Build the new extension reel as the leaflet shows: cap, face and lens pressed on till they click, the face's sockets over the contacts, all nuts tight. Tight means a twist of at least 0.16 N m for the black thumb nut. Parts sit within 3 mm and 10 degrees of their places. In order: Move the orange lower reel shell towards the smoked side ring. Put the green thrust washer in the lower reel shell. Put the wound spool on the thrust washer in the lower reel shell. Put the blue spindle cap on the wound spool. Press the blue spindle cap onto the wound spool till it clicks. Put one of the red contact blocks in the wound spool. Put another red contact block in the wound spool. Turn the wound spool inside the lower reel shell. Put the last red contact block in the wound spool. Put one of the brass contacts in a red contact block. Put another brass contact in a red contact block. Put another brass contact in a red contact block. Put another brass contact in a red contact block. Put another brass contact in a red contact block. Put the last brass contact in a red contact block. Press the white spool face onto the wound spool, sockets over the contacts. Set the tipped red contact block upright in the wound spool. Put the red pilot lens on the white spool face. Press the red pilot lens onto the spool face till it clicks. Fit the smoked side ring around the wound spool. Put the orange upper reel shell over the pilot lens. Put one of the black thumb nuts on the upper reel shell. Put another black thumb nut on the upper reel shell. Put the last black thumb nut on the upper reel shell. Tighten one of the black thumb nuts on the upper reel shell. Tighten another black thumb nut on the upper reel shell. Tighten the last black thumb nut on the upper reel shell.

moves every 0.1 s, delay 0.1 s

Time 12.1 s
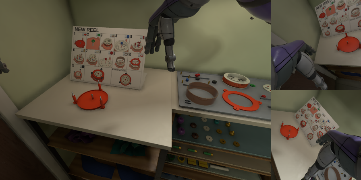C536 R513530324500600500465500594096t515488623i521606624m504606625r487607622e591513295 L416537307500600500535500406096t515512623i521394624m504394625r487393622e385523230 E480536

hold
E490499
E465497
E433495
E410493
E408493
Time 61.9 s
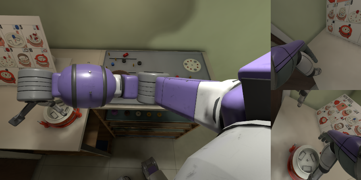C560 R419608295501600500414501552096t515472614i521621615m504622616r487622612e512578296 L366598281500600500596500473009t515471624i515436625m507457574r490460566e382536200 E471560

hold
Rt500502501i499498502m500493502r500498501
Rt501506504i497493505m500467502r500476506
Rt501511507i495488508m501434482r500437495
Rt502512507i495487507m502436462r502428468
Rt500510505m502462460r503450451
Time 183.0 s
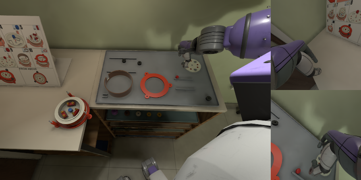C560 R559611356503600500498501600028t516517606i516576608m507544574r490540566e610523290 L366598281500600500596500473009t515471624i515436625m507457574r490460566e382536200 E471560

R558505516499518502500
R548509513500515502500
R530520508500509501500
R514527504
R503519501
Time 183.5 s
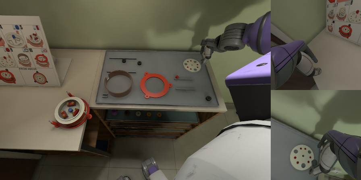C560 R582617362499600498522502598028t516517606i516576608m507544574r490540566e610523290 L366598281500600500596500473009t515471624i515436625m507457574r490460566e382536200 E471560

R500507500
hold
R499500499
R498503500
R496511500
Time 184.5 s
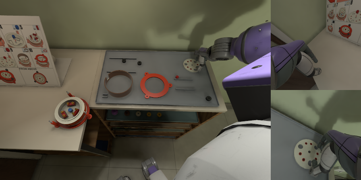C560 R580629362500600498522502598028t516517606i516576608m507544574r490540566e608531293 L366598281500600500596500473009t515471624i515436625m507457574r490460566e382536200 E471560

R500506500
hold
hold
Rt501504500i501496500
Rt501505500i501495500
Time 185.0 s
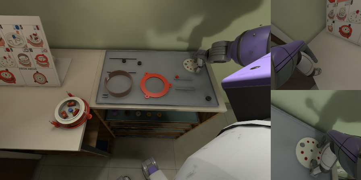C560 R580631362500600498522502598027t516518606i516575607m507544574r490540566e608531294 L366598281500600500596500473009t515471624i515436625m507457574r490460566e382536200 E471560

Ri500498500
Rt500501500
Ri500497499r500500499
Rt500503499i501495498m500500497r500500497
hold
Rt501504499i501494499m500500497r500500497
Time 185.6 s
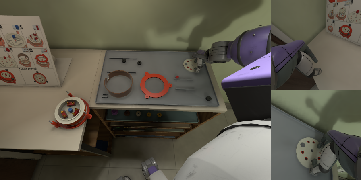C560 R580631362500600498522502598024t516520606i517574607m507544572r490540564e608531294 L366598281500600500596500473009t515471624i515436625m507457574r490460566e382536200 E471560

Rt500504499m500500497r500500497
R500499500m500500497r500500497
R500498500
R500495500i500495499m500500497r500501497
R498486500t500503499i500497499m500500497
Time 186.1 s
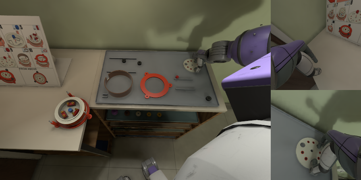C560 R580630362500600498522502598024t516520606i517573608m507544567r490541560e608531293 L366598281500600500596500473009t515471624i515436625m507457574r490460566e382536200 E471560

R493468498t500502499
R485457495500497500500m500500501r500501500
R470468489500489500500r500500501
R457485485500482500500
R446494482500478500500
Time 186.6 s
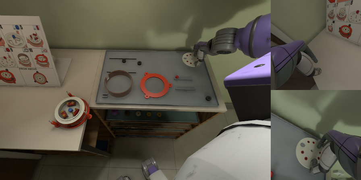C560 R569616359500600499509501600023t517520606i516573608m507544567r490541559e610524291 L366598281500600500596500473009t515471624i515436625m507457574r490460566e382536200 E471560

R442495480499478500500r500500501
R439495479499478501500m500500501
R440495479500478501500
R439495478500477501500
R440495479500478500500
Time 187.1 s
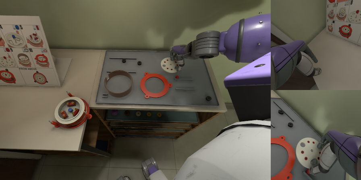C560 R539613348501600499470502595024t517520606i516573608m507544568r490541560e607531295 L366598281500600500596500473009t515471624i515436625m507457574r490460566e382536200 E471560

R441495480500478500500e483521518
R440496479499478500500
R439495479500478501500
R440496478499478501500
R441495480500478500500
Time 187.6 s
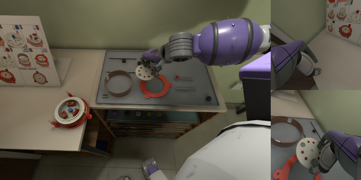C560 R508611337501600499436502577024t517520606i516573608m507544568r490541560e596543305 L366598281500600500596500473009t515471624i515436625m507457574r490460566e382536200 E471560

R440496479500478500500
R439498479500478501500
R439499479500478501500e454518521
R441500479500478500500
R441499479500478500500
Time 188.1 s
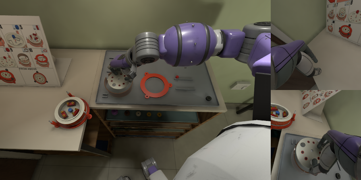C560 R478610326502600499412502547024t517520606i516573608m507544568r490541560e574554315 L366598281500600500596500473009t515471624i515436625m507457574r490460566e382536200 E471560

R440500478499478500500
R442500479500479501500
R440500479500478501500e442503509
R440500479500478501500e441499506
R439500479500478501500t500503499i501496499m500500499
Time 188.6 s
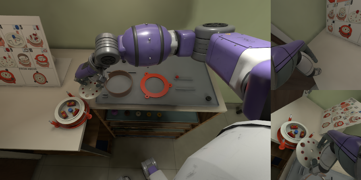C560 R447610315502600500400502509024t517520606i516573608m507544568r490541560e544557321 L366598281500600500596500473009t515471624i515436625m507457574r490460566e382536200 E471560

R441500479500479501500r500500499
R440499479500478501500t500504499i501495498m500500498r500501498
R442501479500479500500m500500497
R448504482500481501500r500501498
R459506485500485501500m500501498r500501498
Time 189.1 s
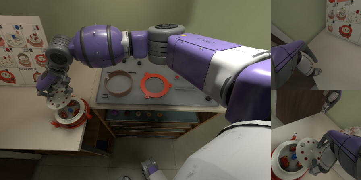C560 R418611305502600500404502472024t517520607i517573608m507544565r490543558e513556314 L366598281500600500596500473009t515471624i515436625m507457574r490460566e382536200 E471560

R478504492501492501500m500501498
R494502498
Rr500500499
Rt499502499i500497499m500500501r500499500
R500500500500500500500m500499503r500499502
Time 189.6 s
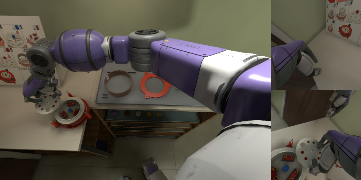C560 R412612303501600501406502465024t517520607i516573608m507545563r490543556e506556311 L366598281500600500596500473009t515471624i515436625m507457574r490460566e382536200 E471560

R500499500r500499503 Lt500501500i500498500
R506490504500502500500m500499503r500499503 L509500502502507498500t500507500i500493500
R515477510500506500500 L521500504505516496500i500493500
R530474519500512500500e535487523 L531500505507522495500
R542483525500517500500 L533500505508524494500
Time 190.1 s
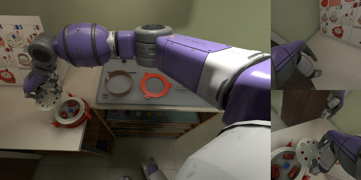C560 R418605306501600501404502473023t516520607i516573608m507544567r490541560e514553316 L373598283505600505590498456019t515477624i515429625m507457574r490460566e382536195 E471560

R551491531499521500500t500503499i501496499 L534502505508525494500
R552493531499522500500r500500499 L533502506508525493500
R552493531500521500500t500504499i501495499m500501499r500501499 L534502506508525493500
R552494531500521499500m500501498r500501498e553494506 L533502507509525493500
R552494532500521499500m500500497r500501498e552492503 L533503506508525493500
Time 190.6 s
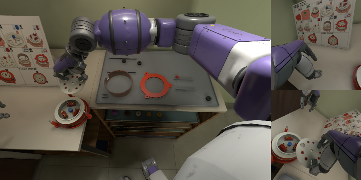C560 R444601322501600500401501510024t516520607i517573608m507544566r490542558e542552323 L391599286520597514562498422020t515478624i515429625m507457574r490460566e383535188 E471560

R551493531500521500500i501495498m500500497r500501498e549492499 L533505507507525493500e500498499
R551494531499521500500e548493496 L533506507505525491500e499499506
R551494531499521500500e545491493 L532507508503524490500e498502513
R552496532500521499500t500503499i500496499e543491491 L531508509502524489500
R552498531500521499500t500502499i500497499m500500501r500499501e541491489 L531508510502524490500
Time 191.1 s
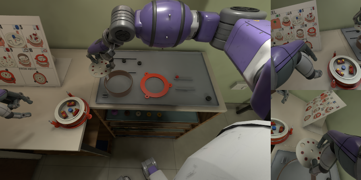C560 R470598338500600499411501546024t516520607i517573608m507544563r490543556e567547321 L408602290540591509524499403020t515478624i515429625m507457574r490460566e382535191 E471560

R552500532500522500500m500500503r500499502e539491487 L532510509501525490500
R552500531500522500500m500500504r500499503e536490486 L534510508501525490500
R552500532501522500500e533488486 L534509509501525489500
R552501531500521499500 L534510509501525489500
R552500532500521499500 L530511508501522490500
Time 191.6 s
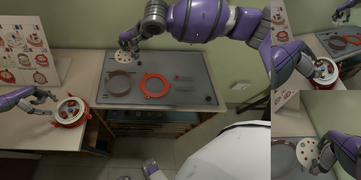C560 R497597354500600499435500576024t516520607i516573608m507544567r490542560e585542314 L426606294555583489480500402020t515478624i515429625m507457574r490460566e384544206 E471560

R552500532500522500500 L524514506501517493500
R553501532501522500500 L515513503501511495500
R552500531501521500500
R538499522500515500500
R517500510500507500500
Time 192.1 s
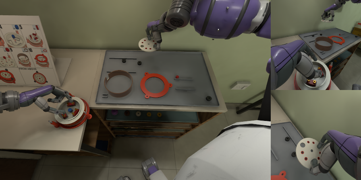C560 R522597369499600500465500594024t516520607i516573608m507544567r490542560e594537307 L432610295559578480464504407020t515478624i515429625m507457574r490460566e386551213 E471560

hold
R499500500
R499500499500500499500
hold
L502503500
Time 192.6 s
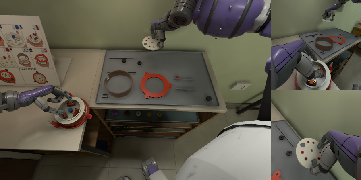C560 R522598370500600500467500594024t516520607i516573608m507544567r490542560e594538307 L432610295559579481464504407020t515478624i515429625m507457574r490460566e386551213 E471560

L507511498500499501500
L511518496500498501500
L509518495
L505515497
L501511499
